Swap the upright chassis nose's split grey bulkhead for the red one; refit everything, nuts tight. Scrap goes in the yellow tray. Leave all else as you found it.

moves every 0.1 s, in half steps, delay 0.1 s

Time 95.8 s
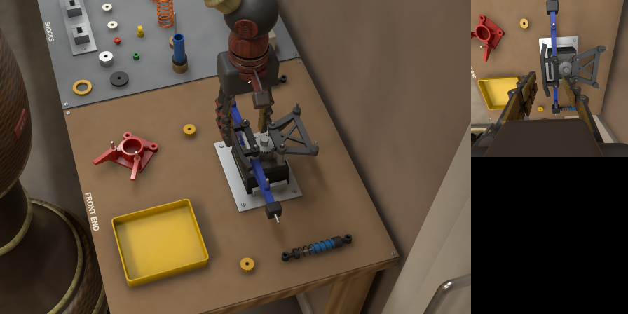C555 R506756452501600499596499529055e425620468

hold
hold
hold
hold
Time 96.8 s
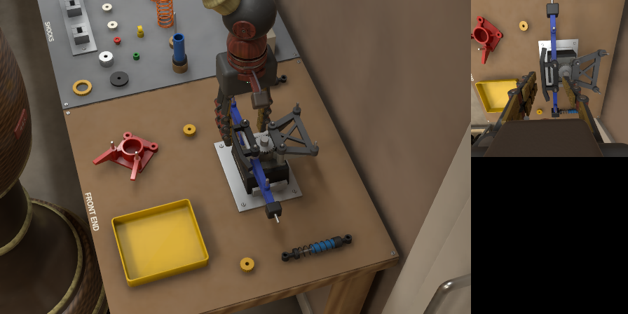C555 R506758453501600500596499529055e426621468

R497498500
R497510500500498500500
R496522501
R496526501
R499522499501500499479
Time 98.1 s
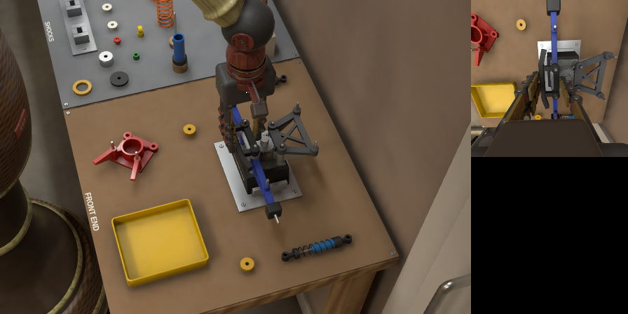C555 R506764453502600500595498530040e428624468

hold
hold
hold
R497480500
R497460500
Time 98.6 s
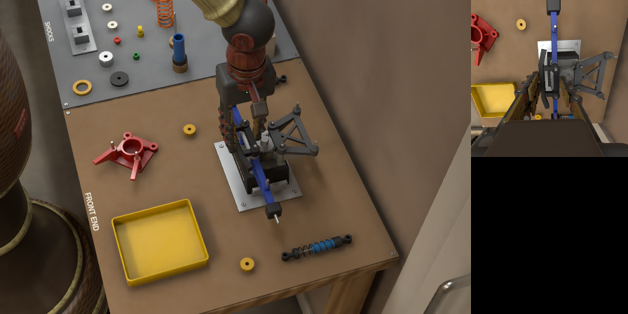C555 R506764453502600500595498530040e428624468

R496446499
R493448499
R476468501
R459490504
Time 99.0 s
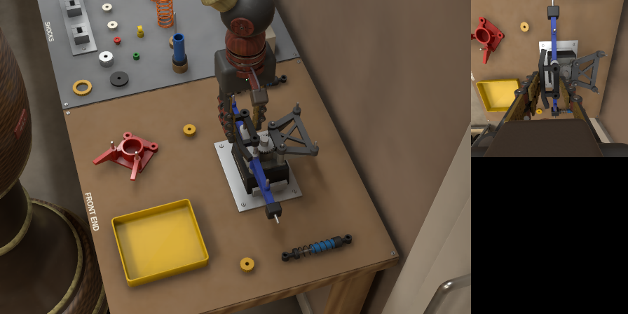C555 R505755453502600500595498530040e424619469

R438522506
R426544506
R426564506500500503500
R435572506
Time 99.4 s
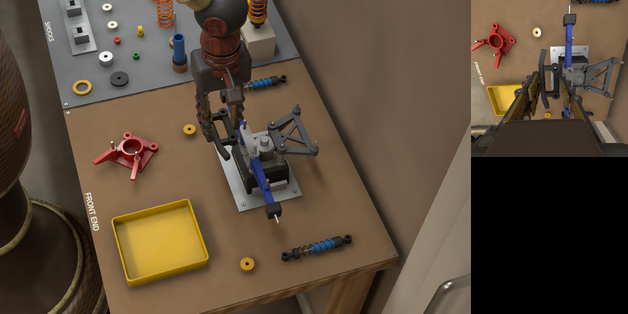C555 R494759455502600500595498530040e419616469

R448580504
R459582504
R470574502
R480560500
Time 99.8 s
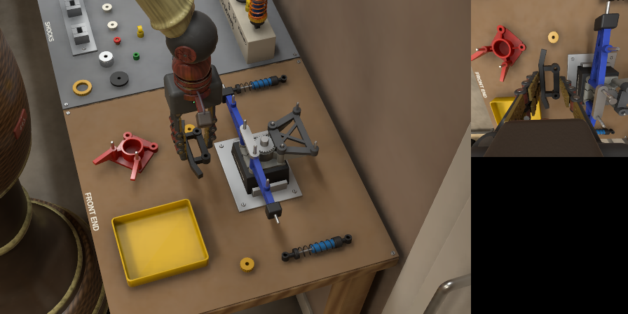C555 R483776456500600500595500530040e423622468

R492540500
R494524500
R497508500
hold
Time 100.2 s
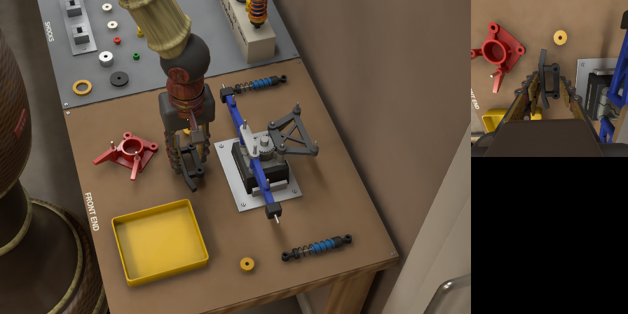C555 R481787456500600500595500530040e427628467

hold
hold
R499498499
R499502499
R497506500
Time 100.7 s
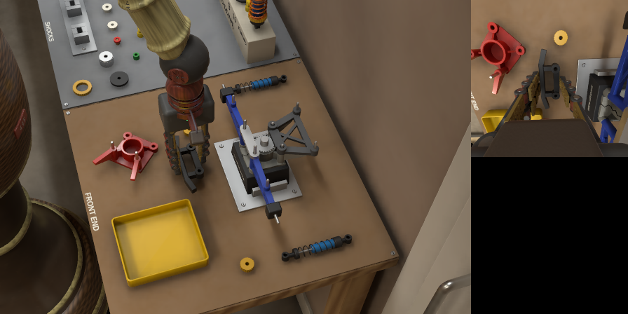C555 R481787456500600500595500530040e427628467

R496508499
R497506500
R499504499
R499504499
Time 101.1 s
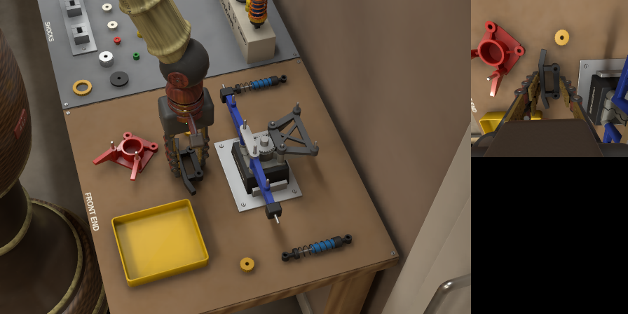C555 R480789456500600500595500530040e428630467

R499504499500498500500
R497502500
R497500500
hold
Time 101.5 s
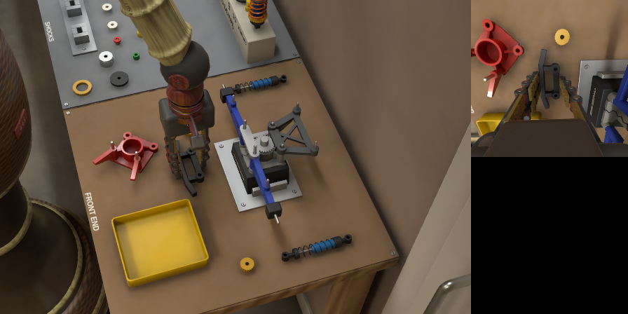C555 R481791456500600500595500531040e429631467

hold
R497498500500500500515
hold
hold
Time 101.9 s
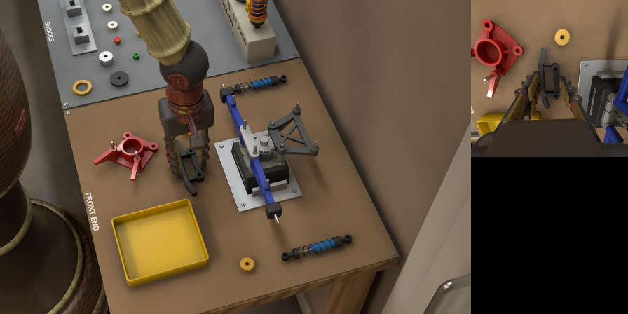C555 R481791456501600500595499531040e429631467

hold
hold
hold
hold
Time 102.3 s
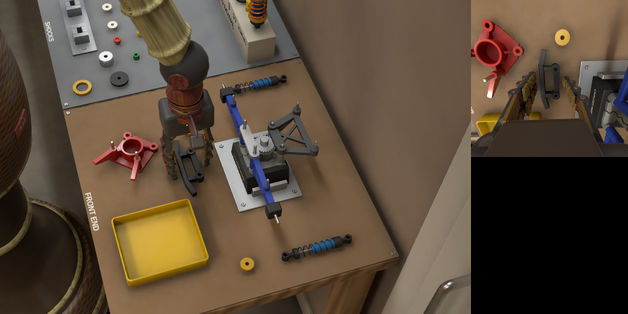C555 R481791456501600500595499531055e429631467

hold
R499474499
R499452499500500500474
R500424497
R501410499
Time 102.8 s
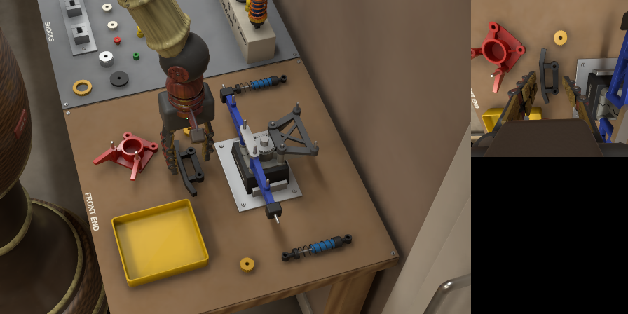C555 R481784456501600500595499531055e426627467

R517404497
R531408497
R551418494501502501500
R565430494
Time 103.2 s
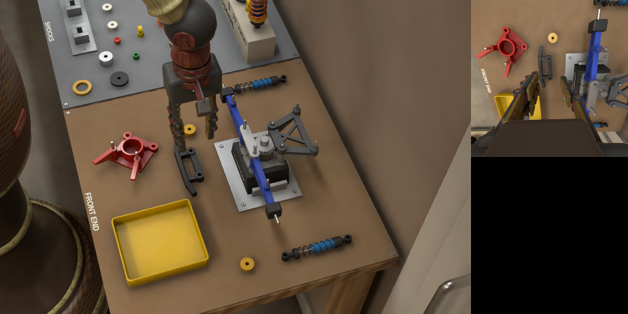C555 R485765456501600500595499531040e418617469

R579450494
R585470494
R575496493
R558516496
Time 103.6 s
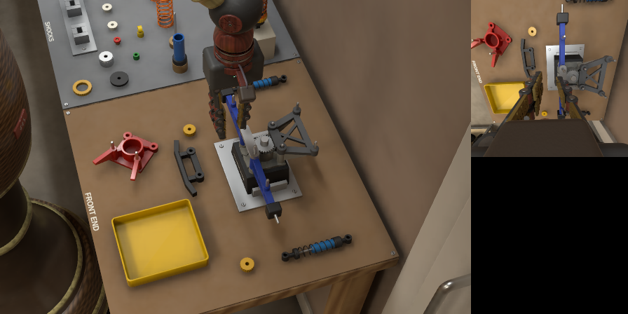C555 R503756455500600500595500530029e423618469

R531524497
R511520497
R499512499
hold
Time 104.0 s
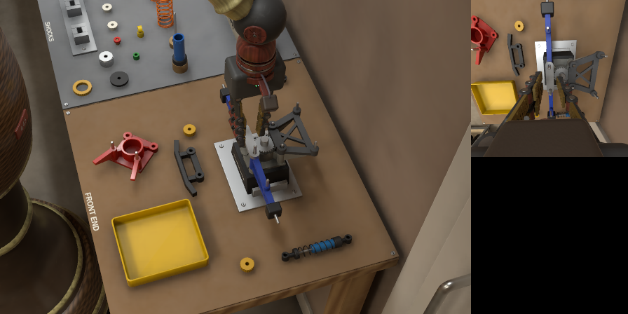C555 R509761454500600500595500530029e429624469

hold
hold
R499506499499500499500
R499516499500500497500
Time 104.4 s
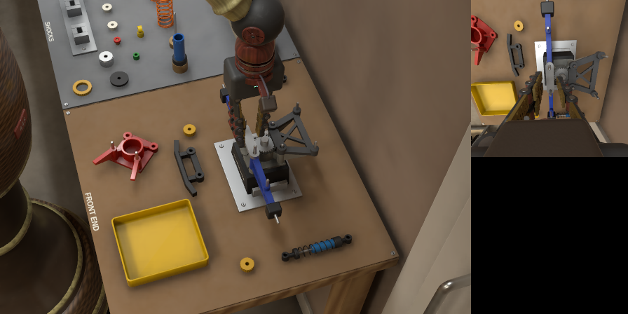C555 R509762454501600500595499530029e429624469

R497520500
R499516499499500499483
R499508499
R497502500
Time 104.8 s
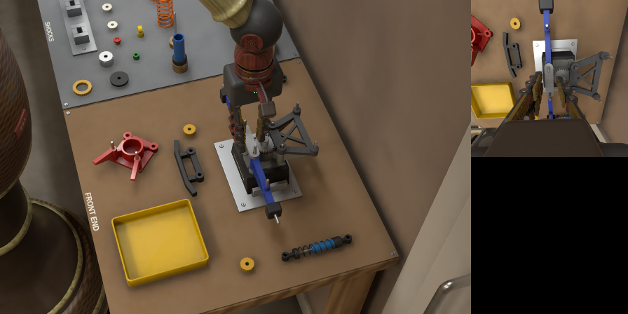C555 R510766454502600499595499530029e431626468

hold
hold
hold
hold
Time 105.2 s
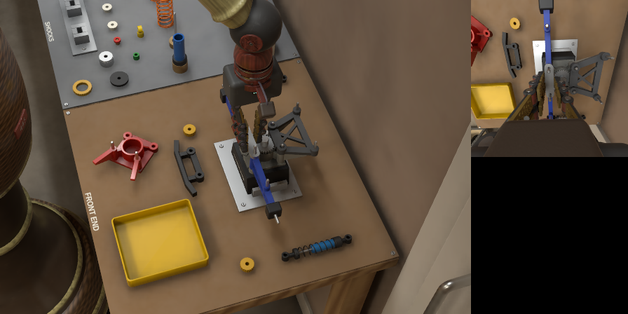C555 R509766454502600499595499530018e431627469

hold
hold
R497478497501500499492
R497460497
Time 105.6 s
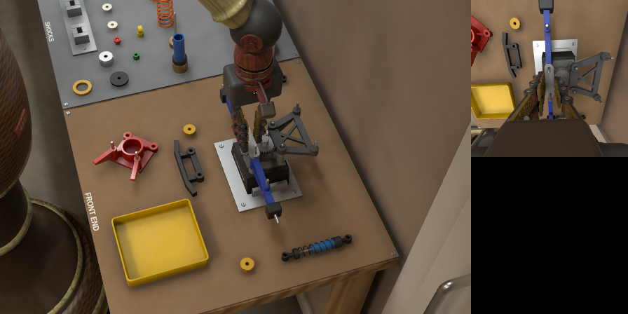C555 R509766454502600499595499530017e431627469

R497446500
R500446497500500500500
R518450490
R540458480
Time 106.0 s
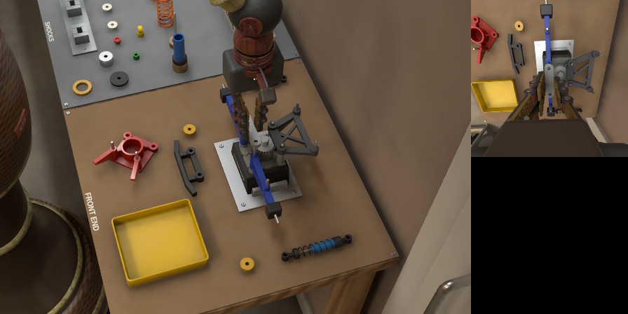C555 R510756454502600500595498530017e427622469

R564474467
R580488459
R588502454
R588514454
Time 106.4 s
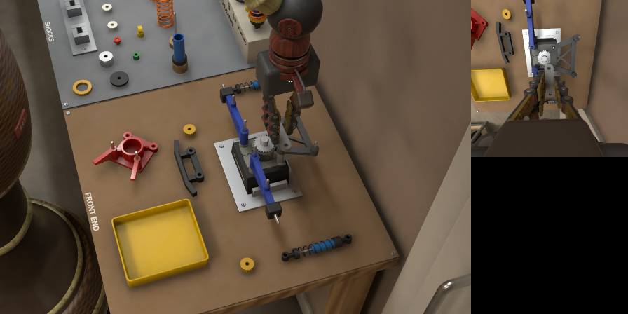C555 R525751447501600500595499530017e433627466

R579530457499500499500
R572544462
R562564469
R549578476
